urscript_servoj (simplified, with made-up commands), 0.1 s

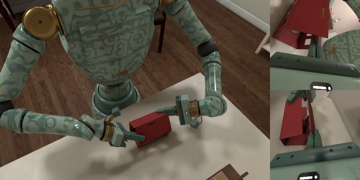R joints 49 52 -72 114 -119 24 -62, 456 -68 890, 37 80 -47, 81 -3 59, 1. L joints 46 31 -54 82 -93 100 -62, 394 57 885, -49 -80 -34, -58 2 81, 1. Torso joints 318. Base. Camera 721 -227 1594, -54 27 -80, 46 89 0
right: servoj([0.8530, 0.9015, -1.2511, 1.9977, -2.0792, 0.4222, -1.0800])
right: rq_move(253)
left: servoj([0.8104, 0.5393, -0.9377, 1.4270, -1.6172, 1.7496, -1.0826])
left: rq_move(253)
set_torso([0.318])
set_base([0.000, 0.000, 0.0000])

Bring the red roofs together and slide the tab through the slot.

right: servoj([0.8393, 0.9053, -1.2449, 2.0070, -2.1162, 0.4214, -1.0649])
right: rq_move(254)
left: servoj([0.8051, 0.5482, -0.9293, 1.4446, -1.6266, 1.7244, -1.0890])
left: rq_move(255)
